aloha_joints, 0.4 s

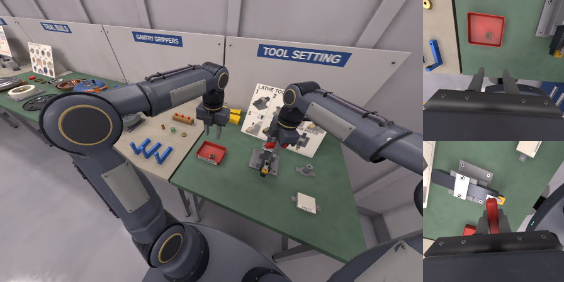R joints -19 33 19 74 -26 87 -76, 474 -40 210, 0 0 -100, -90 -44 0, 17. L joints -11 12 7 88 -20 87 20, 421 200 239, 0 0 -100, 1 -100 0, 38. Torso joints 462. Base. Camera 46 34 627, 63 29 -72, 41 -91 0
[-0.188, 0.201, 0.115, 1.534, -0.357, 1.524, 0.351, 0.34, -0.331, 0.574, 0.324, 1.298, -0.452, 1.517, -1.326, 0.16, 0.462, 0.000, 0.000, 0.000]

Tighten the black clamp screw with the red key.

[-0.188, 0.201, 0.115, 1.534, -0.357, 1.524, 0.351, 0.34, -0.228, 0.602, 0.500, 1.292, -0.533, 1.557, -2.164, 0.00, 0.462, 0.000, 0.000, 0.000]
